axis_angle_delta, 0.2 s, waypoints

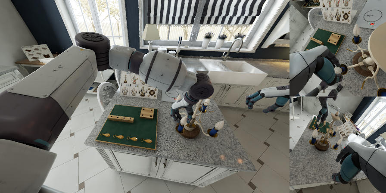R 666 -556 278, 0 0 -100, 38 93 -1, 46, tips 21 25 153, 30 91 154, 6 92 154. L 523 -131 228, -20 -37 -91, -42 -80 42, 27, tips 22 -35 153, 30 -82 154, 5 -83 154. Base. Head 13 40. Camera 128 18 697, 75 17 -64, 22 -98 0

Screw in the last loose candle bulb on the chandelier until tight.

right position: 0.0 0.1 0.0; gripper: 4.6; thumb: 0.0 0.0 0.0; index: 0.0 -0.1 0.0
left position: -0.1 -0.2 0.0; rotation: -0.02 0.00 -1.00 29.0; gripper: 1.2; thumb: 0.1 -1.6 -0.4; index: 0.0 1.1 -0.3; middle: 0.0 0.7 -0.2
base: 0.0 0.0 0.0
head: -0.1 0.0
